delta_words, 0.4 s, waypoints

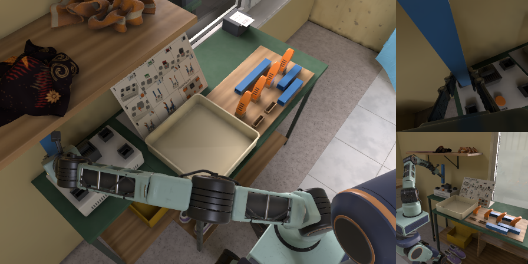R -457 848 459, -54 66 52, 74 7 67, 35. Base. Camera 1095, 0 84 54, 100 0 0

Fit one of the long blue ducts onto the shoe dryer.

R left 32 down 23 near 4 tipaway 4 ccw 7 tipright 2 close 11 B500500500
